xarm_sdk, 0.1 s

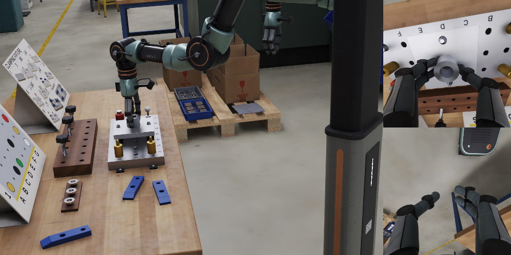R 370 -370 163, 0 0 -100, -8 100 0, 28, tips 0 -23 145, 12 22 146, -12 22 146. L 532 268 58, 0 -1 -100, -54 84 -1, 35, tips 0 27 145, 12 -26 147, -12 -25 146. Base. Camera -685 1469 692, 58 -72 -37, -79 -61 -6
right.set_servo_cartesian([370.1, -370.4, 163.1, 179.8, -0.2, -175.6])
right.set_gripper_position(191)
right.move_thumb(0.0, -23.1, 145.1)
right.move_index(11.5, 22.3, 146.5)
right.move_middle(-11.5, 22.5, 146.4)
left.set_servo_cartesian([531.8, 268.2, 58.1, -179.6, -0.2, -147.4])
left.set_gripper_position(239)
left.move_thumb(0.0, 26.9, 145.3)
left.move_index(11.5, -25.9, 146.7)
left.move_middle(-11.5, -25.2, 146.4)
base.move(0.0, 0.0, 0.0)

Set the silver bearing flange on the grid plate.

right.set_servo_cartesian([370.5, -370.4, 163.1, 179.8, -0.2, -175.6])
right.move_thumb(0.0, -23.2, 145.1)
right.move_index(11.5, 22.4, 146.4)
right.move_middle(-11.5, 22.6, 146.3)
left.set_servo_cartesian([531.6, 268.0, 57.8, -179.7, -0.4, -147.4])
left.set_gripper_position(262)
left.move_thumb(0.0, 29.4, 145.3)
left.move_index(11.5, -28.5, 146.6)
left.move_middle(-11.5, -27.8, 146.3)
base.move(-0.1, 0.0, 0.0)
